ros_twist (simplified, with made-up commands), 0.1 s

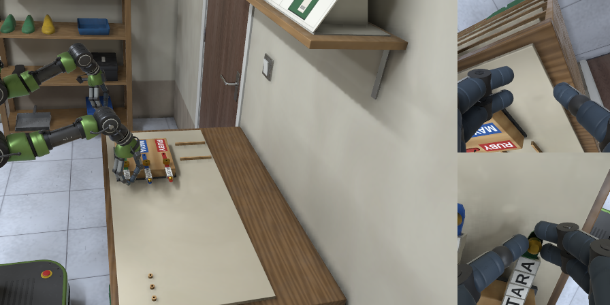R 506 -138 72, 0 -17 -98, -90 -42 8, 7, tips 0 -13 145, 12 9 146, -12 13 146. L 436 330 139, 16 -18 -97, 50 86 -8, 35, tips 0 26 146, 12 -26 147, -12 -25 146. Base. Camera 418 -1424 957, 28 82 -51, 96 -27 10

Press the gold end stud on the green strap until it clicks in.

right_twist: {linear: {x: -0.008, y: 0.002, z: 0.003}, angular: {x: 0.00, y: 0.00, z: 0.00}}
right_gripper: {position: 0.005}
right_thumb: {thumb_x: 0.000, thumb_y: 0.000, thumb_z: 0.000}
right_index: {index_x: 0.000, index_y: 0.000, index_z: 0.000}
right_middle: {middle_x: 0.000, middle_y: 0.000, middle_z: 0.000}
left_twist: {linear: {x: 0.000, y: 0.000, z: 0.000}, angular: {x: 0.00, y: 0.00, z: 0.00}}
left_gripper: {position: 0.035}
left_thumb: {thumb_x: 0.000, thumb_y: 0.000, thumb_z: 0.000}
left_index: {index_x: 0.000, index_y: 0.000, index_z: 0.000}
left_middle: {middle_x: 0.000, middle_y: 0.000, middle_z: 0.000}
cmd_vel: {linear: {x: 0.000, y: 0.000}, angular: {z: 0.00}}
